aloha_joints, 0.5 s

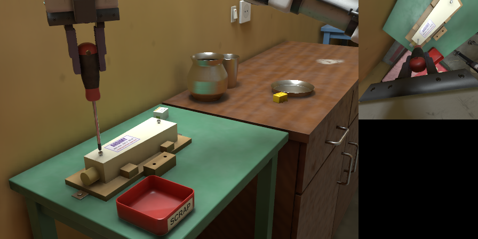R joints 1 109 -82 66 -76 105 -78, 743 333 1014, 0 0 -100, -57 -82 0, 31. Torso joints 535. Base. Camera 243 770 1179, 54 -75 -39, -82 -57 -3
[0.024, 1.903, -1.431, 1.146, -1.318, 1.832, -1.353, 0.28, 0.535, 0.000, 0.000, 0.000]

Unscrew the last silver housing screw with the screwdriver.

[0.011, 1.953, -1.519, 1.106, -1.244, 1.787, -0.195, 0.19, 0.535, 0.000, 0.000, 0.000]
